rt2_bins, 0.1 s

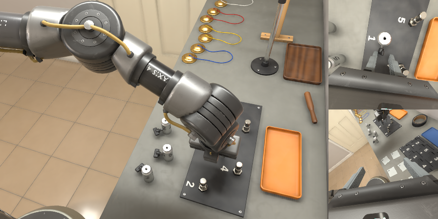R 517 8 259, 1 77 -64, 97 -17 -19, 110. L 614 514 40, -5 31 -95, 99 16 0, 32. Camera 718 159 658, -37 52 -77, 87 49 -9

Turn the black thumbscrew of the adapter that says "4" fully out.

0 128 128 128 128 128 128 0 125 128 127 129 127 128 231
